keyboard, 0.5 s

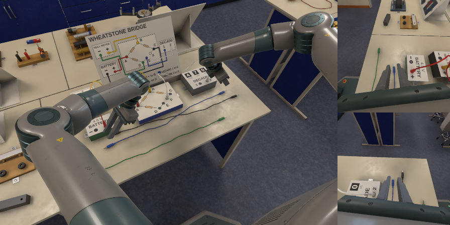R 301 720 725, 51 81 28, 38 8 -92, 24. L -226 722 416, -50 81 -30, -60 -7 80, 24. Base. Camera 828, 2 81 59, 100 -3 0

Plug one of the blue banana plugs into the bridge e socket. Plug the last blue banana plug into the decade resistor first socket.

R> d1 f41 w1 q4 l7 L> a3 f39 s2 k6 e3 j3
